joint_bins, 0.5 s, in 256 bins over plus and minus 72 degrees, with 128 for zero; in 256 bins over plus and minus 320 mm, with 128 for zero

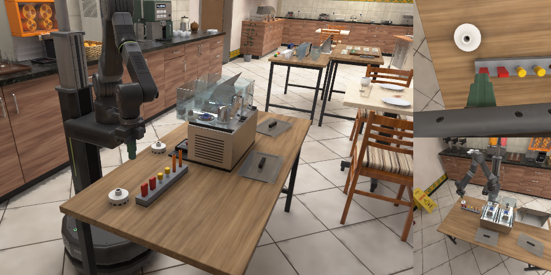R joints 33 42 86 0 52 -33, 447 -332 187, 0 0 -100, 0 100 0, 0. Torso joints 455. Base. Camera 1081 -1108 714, -37 83 -42, 90 42 4

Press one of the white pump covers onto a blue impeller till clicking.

138 145 134 128 106 118 93 128 128 128 128
